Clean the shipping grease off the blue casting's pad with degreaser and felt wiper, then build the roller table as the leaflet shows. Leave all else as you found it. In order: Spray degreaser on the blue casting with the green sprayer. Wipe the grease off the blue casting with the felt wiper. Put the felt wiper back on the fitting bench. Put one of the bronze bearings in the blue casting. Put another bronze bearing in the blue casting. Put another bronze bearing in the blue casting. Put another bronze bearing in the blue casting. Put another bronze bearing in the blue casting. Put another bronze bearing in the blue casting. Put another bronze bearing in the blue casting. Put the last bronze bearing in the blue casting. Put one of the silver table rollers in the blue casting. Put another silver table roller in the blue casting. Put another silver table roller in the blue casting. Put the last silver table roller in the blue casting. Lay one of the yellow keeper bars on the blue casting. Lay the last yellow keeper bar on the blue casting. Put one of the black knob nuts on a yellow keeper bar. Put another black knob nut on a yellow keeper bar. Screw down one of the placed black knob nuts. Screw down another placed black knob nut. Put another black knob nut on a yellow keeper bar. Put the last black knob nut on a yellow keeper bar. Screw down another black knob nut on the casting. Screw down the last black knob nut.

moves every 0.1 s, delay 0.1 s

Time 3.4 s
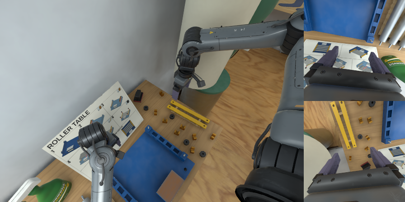C556 R534653367500600500436500423094e594553337 L451668294500600500436500423094e463641211 E449556

hold
E509502
E533508
E566517
E598525
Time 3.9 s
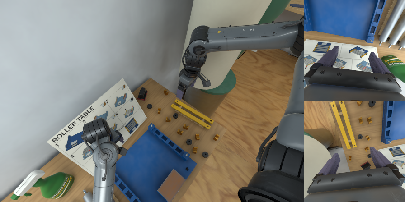C557 R543652363500600500433500426094e602552331 L457667294500600500433500426094e466640210 E456558

E621530
E629532
E622530
E600525
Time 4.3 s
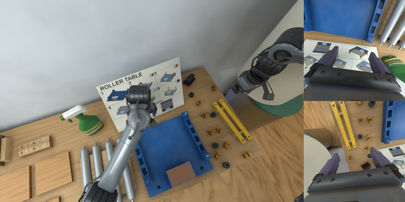C564 R597648333500600500406500465094e634548277 L489663312500600500406500465094e458636233 E487565

E566516
hold
hold
hold
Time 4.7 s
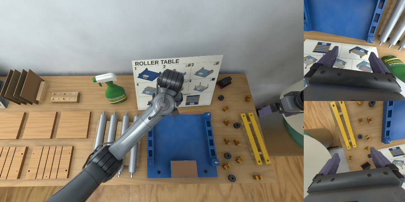C568 R626652296500600500400500499094e642553231 L517668313500600500400500499094e461641250 E500569

hold
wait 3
B496499500
B486496500
B473492500
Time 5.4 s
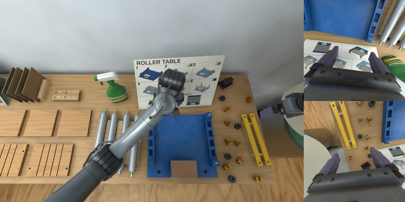C568 R627652293500600500400500501094e643552226 L518667312500600500400500501094e462641248 E500569

B461488500
B452486500
B445484500
B441483500
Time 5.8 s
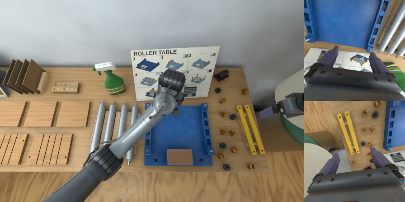C569 R630652280500600500400500501094e645552212 L521667300500600500400500501094e464641234 E500569

B441483500
B443484500
B448485501
B456487501
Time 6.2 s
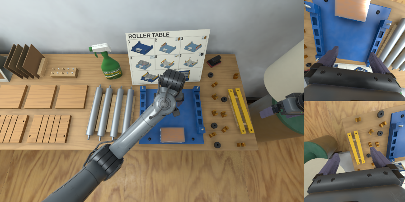C569 R628654284500600500400500499094e645554217 L519669302500600500400500499094e463642236 E500569

B466490500
B478493500
B490497500
hold
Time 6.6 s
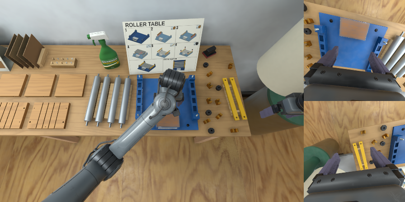C568 R627652290500600500400500501094e642552225 L518668309500600500400500501094e461640247 E500569

hold
hold
hold
hold
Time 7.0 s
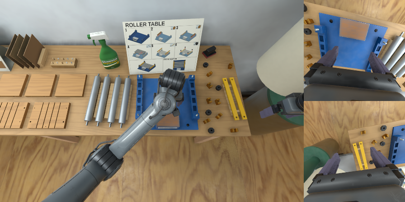C568 R626652291500600500400500501094e642552226 L517667310500600500400500501094e460641247 E500569

hold
R495503498 L495500504503500500486
R488507494 L489499508506499501500
R477514489 L480499514510498502500
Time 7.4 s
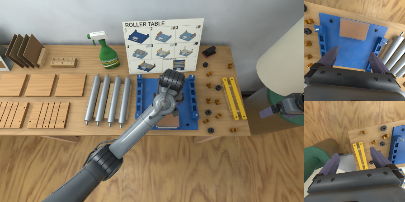C568 R626653291500600500400500501094e641553226 L517667311500600502400500501094e459641247 E500569

R469519485 L475498521514498502500
R464522483 L470498523517498502500
R463522482 L469498524518498502500
R463522482 L469498524517498502500
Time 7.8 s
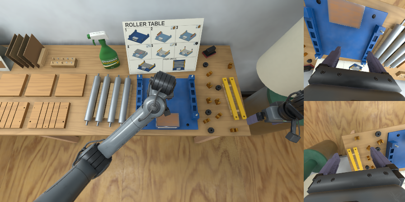C568 R611662284500600500400500501094e641554229 L505667320496597525400497497080e443643249 E500569

R466520484 L469497524517498502500
R475514489 L469497524518498502500
R485509493 L469497524518498502500
R493504496 L469496524517497502500
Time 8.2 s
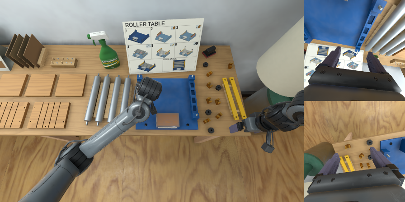C568 R599669278500600500400500501094e639554236 L492666329493588547400495493080e431642249 E500569

R498501499 L469495524517497502500
L469496523518498503500
L469496523518498503500
L469495524518498502500
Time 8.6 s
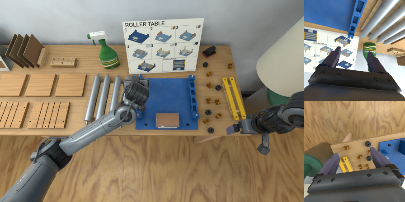C568 R597670277500600500400500501094e638554237 L479664340488572568401494488080e414636253 E500569

L469495523517498502500
L469495522517498502500
L469495522518497502500
L469495522518497502500
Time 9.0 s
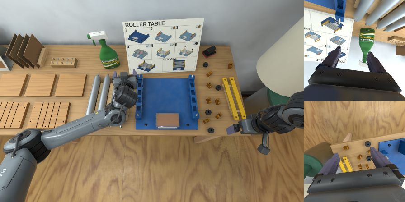C568 R597670277500600500400500501094e638554237 L463661351483548586402496483080e400624260 E500569

L469494522517498503500
L469494521517498503500
L469494520518498502500
L471494519517498502500
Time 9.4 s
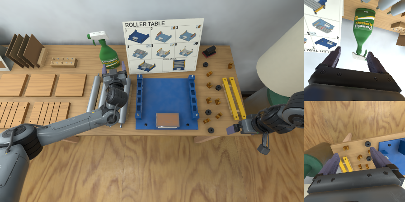C568 R597670277500600500400500501094e638554237 L449659361478523595402497478080e399622260 E500569

L473495518515498502500
L479496514512498502500
L486498508508498501500
L494500503504499500500
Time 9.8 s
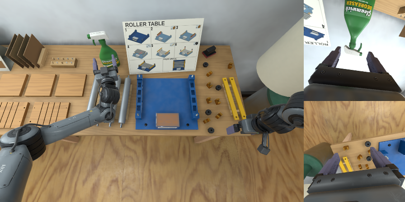C568 R597670277500600500400500501094e638554237 L439656368475502597403500475080e402624261 E500569

hold
hold
L500500500
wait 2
L499500506
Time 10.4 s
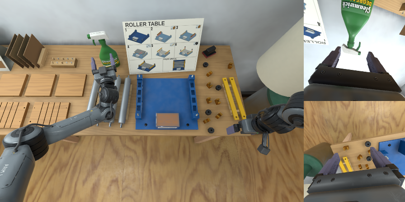C568 R597670277500600500400500501094e638554237 L438657369474500597403500474080e402624260 E500569

L497500513500499500500
L494499523500498501500e510496510
L493499531499498501500
L492499534
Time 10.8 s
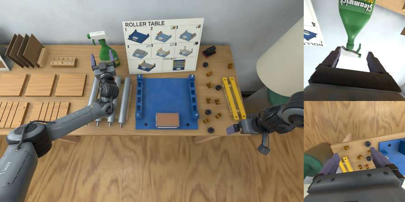C569 R598662277500600500400500501094e639546237 L436648378472500596404499472080e407615264 E500569

L491501531
L491500529
L492500528
L494500523
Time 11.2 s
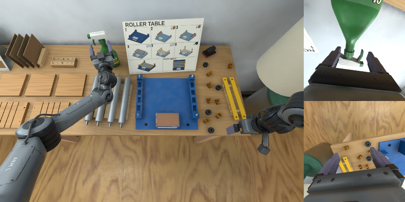C569 R598662277500600500400500501094e638546237 L432648392472500596404499472080e414614268 E500569

L496500515500500500480
L497500507
L499500503
hold
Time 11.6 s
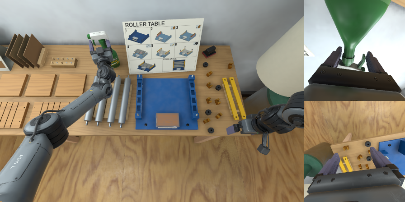C568 R597670277500600500400500501094e638554237 L431656396472500596404499472067e418622270 E500569

hold
hold
hold
L500492500
L500482500e484490502
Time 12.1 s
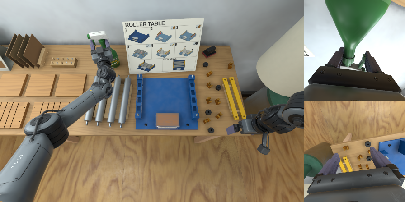C569 R598662277500600500400500501094e638546237 L431648396472500596404499472063e417614270 E500569

L499463501
L499451500
L503449488
L509458473501500499500e469486493
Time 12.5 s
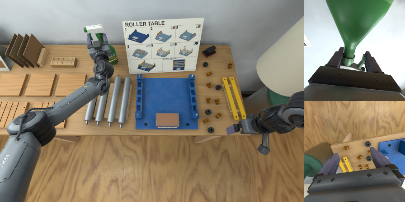C569 R598662277500600500400500501094e639546237 L431633395472501596404498472063e404607270 E500569

L513474461e476492492
L516488454e484499491
L519496451e493503493
L521499452
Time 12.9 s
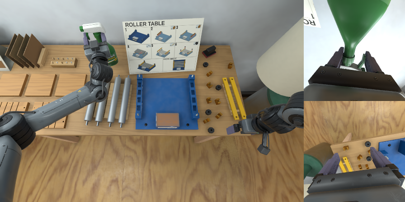C569 R598662277500600500400500501094e639546237 L437623376472501596404499472063e396605266 E500569

L523500455501502499500e505518490
L525500459501505500500e503526481
L523499467501510500500e492519476
L521498475502515499500e479506476
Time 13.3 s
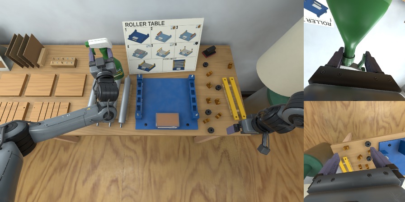C569 R598662277500600500400500501094e638546237 L447624357478501598402499478063e395612258 E500569

L520498477502518500500
L522499474501519500500
L526499471500519500500
L528499468500519500500
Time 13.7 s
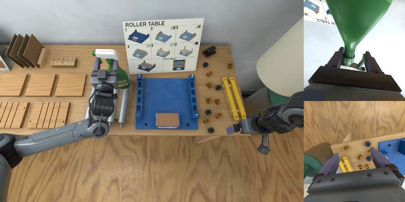C569 R598662277500600500400500501094e639546237 L457623345504501600400500504063e384609250 E500569

L529499466501519500500
L530500465501519500500e485490490
L532499464501518500500e488490493
L532499463501518500500e489491493
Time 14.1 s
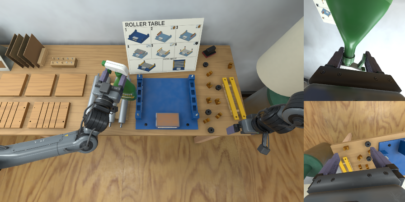C569 R598662277500600500400500501094e639546237 L469624330532501595405499532063e377605246 E500569

L531499463500519500500
L530500462500519500500
L530499462501519500500
L531499462500519499500
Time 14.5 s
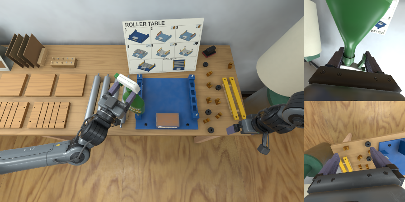C569 R598662277500600500400500501094e638546237 L482623313556501583417499556063e372601242 E500569

L531499461500519499500e497494500
L530499460501519500500e498494502
L530500461500519500500e500496503
L530499460500519500500e502498504
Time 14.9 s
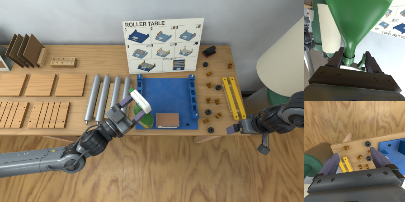C569 R598662277500600500400500501094e639546237 L494623298575500566434499575063e371599242 E500569

L530499460500519500500e503499506
L529500460500519499500e505500509
L528499461500519499500e507500512
L527500462500519500500e509501513
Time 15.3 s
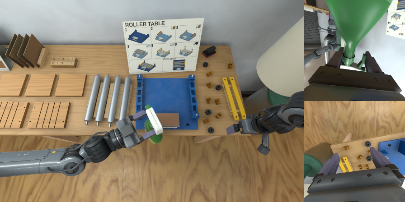C569 R598662277500600500400500501094e638546237 L508623278592500540460499592063e373599246 E500569

L523502466500519500500e509500514
L519505470500519500500e510499515
L516507474500519500500e511497517
L515511476499518500500e514500517
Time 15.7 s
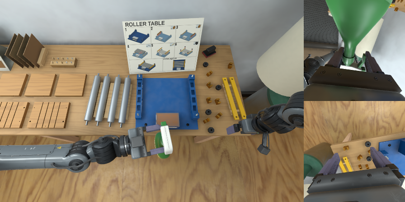C569 R598662277500600500400500501094e639546237 L517625264599500512488499599063e377598252 E500569

L516522476493511499500e517514510
L517534476487504499500e520527501
L514544480483500500500e519530495
L508549489483499500500e517528492
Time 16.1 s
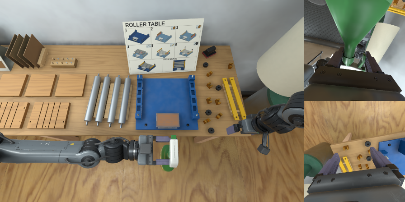C568 R597670277500600500400500501094e638554237 L523642255600500498502509600063e383612255 E500569

L503552495483500501500e516525491
L501552499483500501500e515522491
L500551500483500500500e516522490
L500548500484500500500
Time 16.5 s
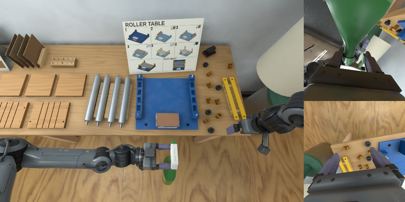C569 R598662277500600500400500501094e638546237 L525660252600500499501537593063e393618250 E500569

L500535500488500500500
L500522500492500501500
L500510501
hold
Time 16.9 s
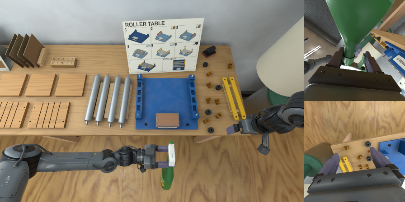C569 R598662277500600500400500501094e638546237 L525674252600500499501549587062e396623247 E500569

L500498500498500500500
hold
L500498500498500500490
L500498500498500500490
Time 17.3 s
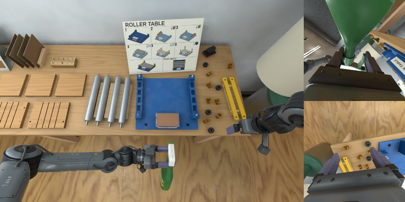C569 R598662277500600500400500501094e639546237 L525675252600500499501550587063e397624247 E500569

L500499500498500499490
hold
L501499501498500500490
L501498500498500500490
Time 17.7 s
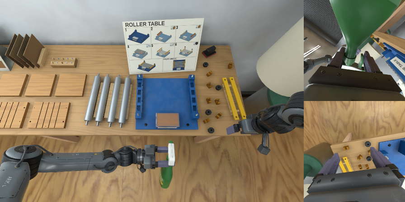C569 R598662277500600500400500501094e639546237 L525675251600500499501550587054e397624247 E500569

L500498500498500500490
hold
hold
hold
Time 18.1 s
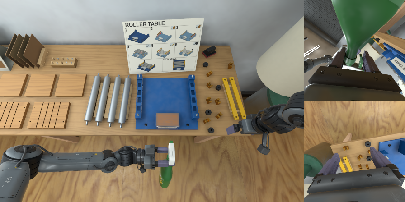C569 R598662277500600500400500501094e639546237 L525675252600500499501550586053e397624247 E500569

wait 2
L500492501502500500510
L501481501505500500505
L501466501508500500500e489485509
L500455500511500500500e485480511
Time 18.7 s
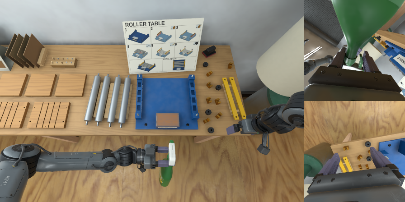C569 R598662277500600500400500501094e639546237 L525671252600500499501546589053e395622248 E500569

L500448500513500499500e484478511
L499446501514500499500e484477510
L498445503514500500500e484475509
L496445508515500500500e484474508
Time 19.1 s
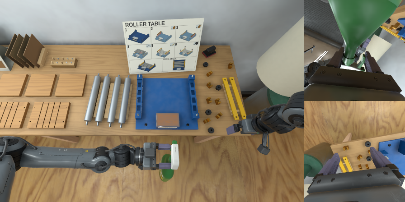C568 R597670277500600500400500501094e638554237 L525655252600500499501523597062e386617254 E500569

L490450516515500499500e482471506
L485457522514499499500e481471502
L484470525509492499500e483482494
L486483523503486499500
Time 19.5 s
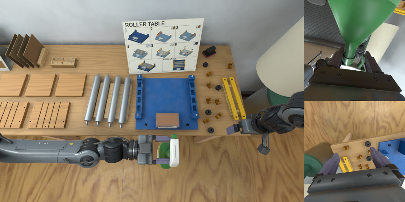C569 R598662277500600500400500501094e638546237 L520627260600500502498501600062e379599254 E500569

L486491523500483499500
L484493527500481499500
L479495533500481499500
L476497535500482499500
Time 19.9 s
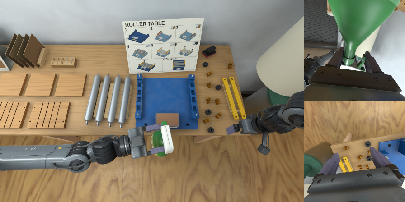C569 R598662277500600500400500501094e639546237 L514624269597500524476500597062e375599249 E500569

L474498538501482499500e494499491
L473498539501482499500
L473498540501482499500
R500500500 L473499540500482500500
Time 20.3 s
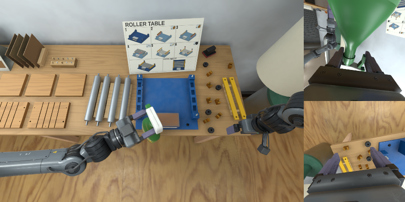C569 R598662277500600500400500501094e639546237 L501623288585498553447499585062e372600243 E500569

L472499539500482500500
L471498539501482499500
L471499539501482499500e505505503
L472498539500481499500
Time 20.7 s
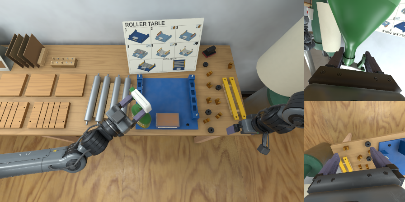C569 R598662277500600500400500501094e639546237 L489623305567497574426498567062e372601242 E500569

L472498539500481499500
L471498538501482499500
L470499538501482499500
L471498538501482499500e512509510
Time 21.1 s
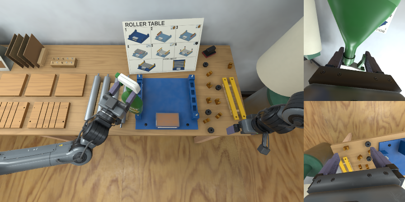C569 R598662277500600500400500501094e638546237 L476623322544496589410499544062e376606244 E500569

L471498538501482500500e514508512
L471497538501482500500e516510511
L471498536500482499500e518511511
L473498534500482499500e520512512
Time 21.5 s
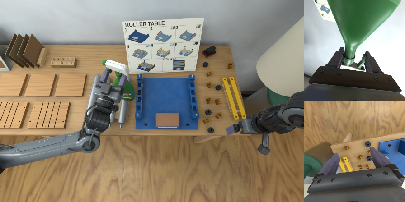C569 R598662277500600500400500501094e638546237 L463623338518495598402499518062e383610249 E500569

L475498531501482499500e524513514
L478498529501482499500e528518511
L480497527501482499500e532522507
L481498526501482500500e534522505
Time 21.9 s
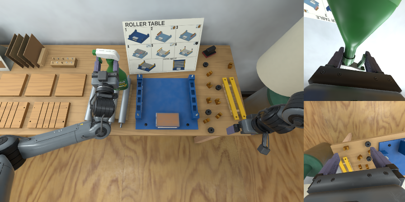C569 R598662277500600500400500501094e639546237 L452623352491494599400500491062e394617253 E500569

L480498530501486500500e531520502
L478498536500490499500e523513503
L477498543500495499500e513500510
L479498548e507491515
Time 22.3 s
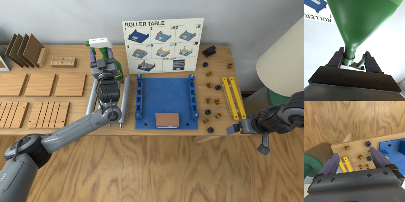C569 R598662277500600500400500501094e638546237 L444623363473494596404501473062e403623254 E500569

L483497552e509488519
L487500552e515489521
L490510549e523492521
L492522542e530496519
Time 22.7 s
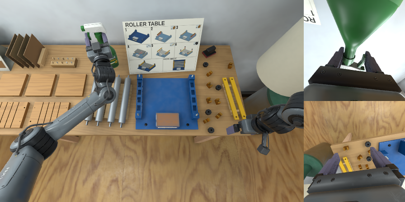C569 R598662277500600500400500501094e638546237 L436624385471493595404501471062e408619261 E500569

L495535526e531500513
L499541511e530504507
L501535503e525505503
L502524501e519504503
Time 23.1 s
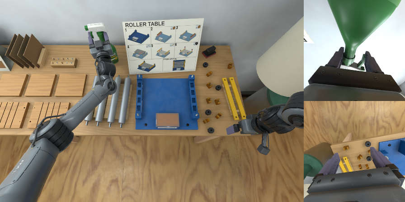C568 R597670277500600500400500501094e638554237 L432646397471493596404501471062e421627267 E500569

L501514502500500500500e515501502
L500510502e512500502
L500505501
hold
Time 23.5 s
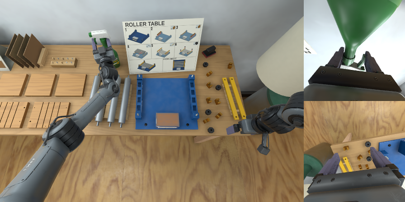C569 R598662277500600500400500501094e638546237 L433647397471493596404501471062e429620267 E500569

hold
hold
hold
L499500497
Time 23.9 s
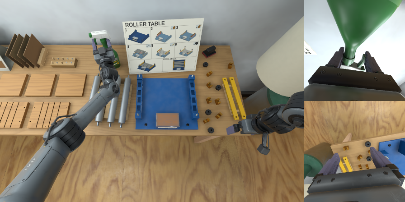C569 R598662277500600500400500501094e639546237 L433647397471493596404501471062e429620267 E500569

L498501494
L497502493
L497502493
L498503496
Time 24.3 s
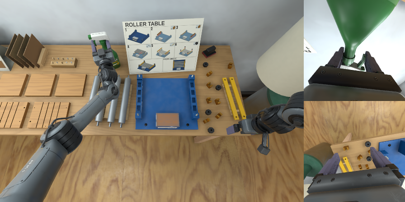C569 R598662277500600500400500501094e639546237 L432648394472493596404502472062e426621266 E500569

L499505498499500501510
L500505499499500501504
L500505498499500502532
hold
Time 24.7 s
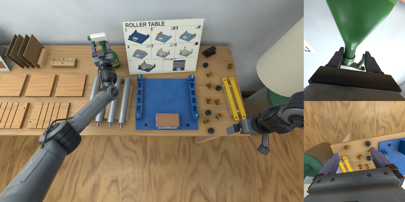C568 R597670277500600500400500501094e638554237 L432656394472493596404502472069e425630265 E500569

hold
hold
hold
L500500500
